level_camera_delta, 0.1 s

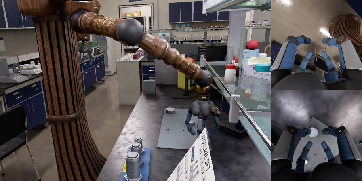R 308 532 1031, 0 100 0, -91 0 41, 57, tips 0 -39 179, 38 0 179, 0 38 179, -38 0 179. L -482 322 2150, 0 100 0, 92 0 -38, 60, tips 0 40 179, 39 0 178, 0 -39 178, -39 0 178. Base. Camera 606, -1 27 96, 100 4 0

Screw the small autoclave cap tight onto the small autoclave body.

R514507502499496499501t500500500i500500500m500501500r500500500 L500500500500500500499t500500500i500500500m500500500r500500500 B500500500
